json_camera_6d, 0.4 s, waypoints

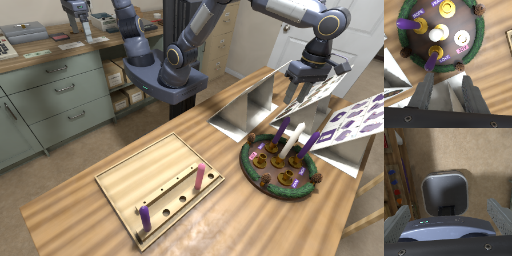R -441 -377 775, -9 71 70, -71 -53 46, 110. L 332 -94 628, -7 75 66, -97 11 -23, 40. Base. Camera 643, 9 -71 -69
{"right": {"position": [-0.441, -0.377, 0.775], "rotation": [-0.696, 0.457, -0.554, -0.713, -0.532, 0.457], "gripper": 0.110}, "left": {"position": [0.332, -0.094, 0.628], "rotation": [0.245, 0.657, -0.713, -0.967, 0.109, -0.231], "gripper": 0.040}, "base": [0.000, 0.000, 0.000]}

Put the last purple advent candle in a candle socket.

{"right": {"position": [-0.441, -0.376, 0.774], "rotation": [-0.696, 0.457, -0.554, -0.713, -0.531, 0.458], "gripper": 0.110}, "left": {"position": [0.208, -0.027, 0.571], "rotation": [0.188, 0.629, -0.754, -0.980, 0.065, -0.190], "gripper": 0.040}, "base": [0.000, 0.000, 0.000]}
